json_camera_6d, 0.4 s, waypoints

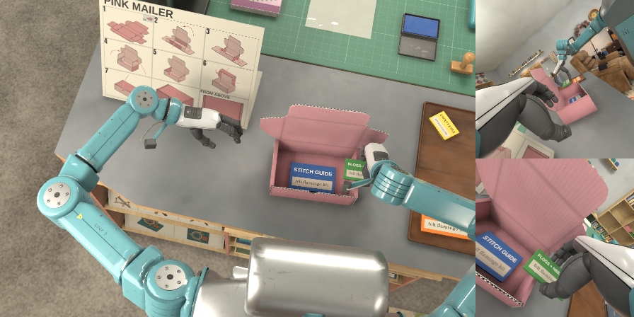R 316 29 1264, -1 38 93, 16 -91 37, 50, tips 15 15 124, 21 80 125, 4 80 125. L -34 -43 1255, 48 49 72, -87 22 43, 55, tips 15 -12 125, 21 -82 126, 4 -81 125. Base. Camera 1283, 1 -38 -93
{"right": {"position": [0.316, 0.029, 1.264], "rotation": [-0.988, -0.147, 0.053, 0.156, -0.914, 0.375], "gripper": 0.050, "thumb": [0.015, 0.015, 0.124], "index": [0.021, 0.080, 0.125], "middle": [0.004, 0.080, 0.125]}, "left": {"position": [-0.034, -0.043, 1.255], "rotation": [-0.053, 0.842, -0.536, -0.873, 0.222, 0.434], "gripper": 0.055, "thumb": [0.015, -0.012, 0.125], "index": [0.021, -0.082, 0.126], "middle": [0.004, -0.081, 0.125]}, "base": [0.000, 0.000, 0.000]}

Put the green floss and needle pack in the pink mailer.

{"right": {"position": [0.221, 0.017, 1.270], "rotation": [-0.990, -0.134, 0.047, 0.142, -0.917, 0.374], "gripper": 0.035, "thumb": [0.016, 0.028, 0.122], "index": [0.021, 0.071, 0.124], "middle": [0.004, 0.074, 0.124]}, "left": {"position": [-0.034, -0.043, 1.256], "rotation": [-0.052, 0.844, -0.535, -0.873, 0.222, 0.434], "gripper": 0.055, "thumb": [0.015, -0.012, 0.125], "index": [0.021, -0.082, 0.126], "middle": [0.004, -0.082, 0.125]}, "base": [0.000, 0.000, 0.000]}
